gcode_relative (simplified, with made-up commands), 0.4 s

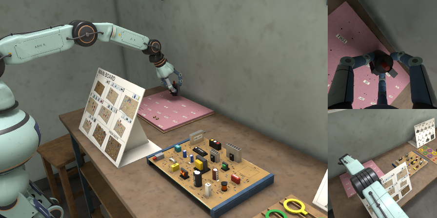R 790 46 84, 42 -5 -91, 32 -92 20, 41, tips 0 -28 146, 25 14 146, -24 13 146. Base. Camera 4 -1241 626, 44 80 -40, 85 -52 -9

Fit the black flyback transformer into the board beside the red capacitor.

G91 G1 X-0.1 Y0.0 Z1.5 A0.0 B0.0 C0.0 S26.0
M100 (base) 0.0 -0.6 0.0
